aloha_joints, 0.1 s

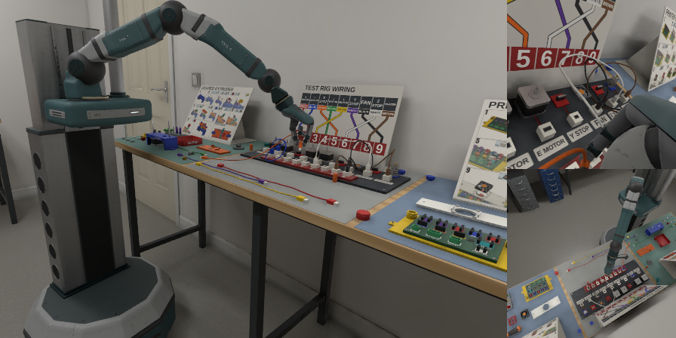R joints -33 56 70 16 19, 655 423 96, -9 18 -98, 95 31 -3, 1, tips 15 35 124, 16 56 126, 7 45 63. Torso joints 641. Base. Camera 1158 -530 297, -57 77 -27, 80 60 3
[-0.583, 0.983, 1.227, 0.284, 0.334, 0.01, 0.015, 0.035, 0.124, 0.016, 0.056, 0.126, 0.007, 0.045, 0.063, 0.641, 0.000, 0.000, 0.000]

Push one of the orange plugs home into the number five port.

[-0.558, 0.884, 1.352, 0.222, 0.419, 0.00, 0.016, 0.048, 0.120, 0.018, 0.043, 0.121, 0.007, 0.045, 0.062, 0.641, 0.000, 0.000, 0.000]
